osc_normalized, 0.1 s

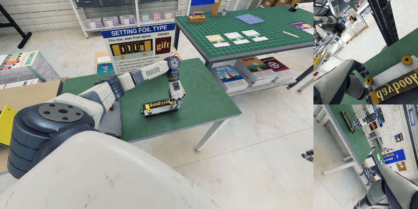R 469 -340 209, 41 -12 -91, 48 87 10, 96, tips 15 -12 123, 21 106 124, 4 106 125, -13 107 122, -28 104 102. L 512 233 67, -1 0 -100, 56 83 -1, 32, tips 14 -23 125, 24 -70 126, 6 -70 125, -10 -40 66, -22 -40 60. Base. Head 37 54. Camera 108 44 650, 47 36 -81, 60 -80 0

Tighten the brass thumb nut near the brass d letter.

[0.000, 0.000, 0.000, 0.000, 0.000, 0.000, -1.00, 0.000, 0.000, 0.000, 0.000, 0.000, 0.000, 0.000, 0.000, 0.000, 0.000, 0.000, 0.000, 0.000, 0.000, 0.000, -0.001, -0.001, 0.006, 0.000, 0.000, 0.000, 0.35, 0.000, 0.000, 0.000, 0.000, 0.000, 0.000, 0.000, 0.000, 0.000, 0.000, 0.000, 0.000, 0.000, 0.000, 0.000, 0.000, 0.000, 0.000, 0.000, 0.000]
